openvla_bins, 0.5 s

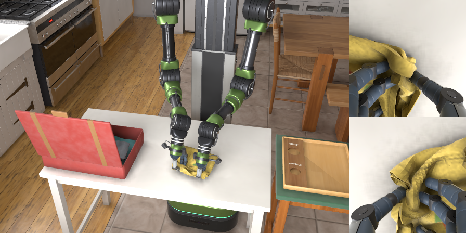R 26 244 1801, 14 78 60, 47 -59 66, 21, tips 0 -10 146, 12 34 147, -12 21 148. L 118 274 1755, -6 76 65, -28 61 -74, 21, tips 0 9 146, 12 -35 147, -12 -22 147. Base. Camera 1232, -1 -83 -56

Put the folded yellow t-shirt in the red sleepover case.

128 128 128 128 128 128 0 128 142 121 128 119 125 128 118 124 128 128 128 128 128 128 3 128 118 123 128 134 126 128 133 126 128 128 128
